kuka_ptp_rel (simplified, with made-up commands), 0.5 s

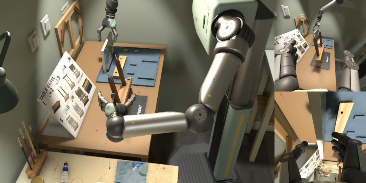R joints 86 64 -123 59 -40 33 -69, 559 -565 188, 23 29 -93, -95 27 -16, 67, tips 0 -45 145, 23 40 147, 0 39 147, -23 42 147. L joints 45 49 -45 70 -78 52 98, 535 187 357, -7 -99 -15, -100 7 -1, 126, tips 0 76 145, 23 -74 147, 0 -74 147, -23 -74 147. Torso joints 929. Base. Camera 540 1180 1249, -7 -75 -66, -99 12 -3

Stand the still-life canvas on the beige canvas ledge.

R: PTP_REL {A1 -2.53, A2 -1.04, A3 0.48, A4 -1.58, A5 2.00, A6 0.47, A7 0.52}
R: GRIP(50.1)
R: SET_thumb({thumb_x 0.0, thumb_y 6.8, thumb_z 0.0})
R: SET_index({index_x 0.0, index_y -7.0, index_z 0.0})
R: SET_middle({middle_x 0.0, middle_y -7.0, middle_z 0.1})
R: SET_ring({ring_x 0.0, ring_y -6.7, ring_z 0.0})
L: PTP_REL {A1 -0.04, A2 0.02, A3 0.04, A4 0.06, A5 0.02, A6 -0.01, A7 0.03}
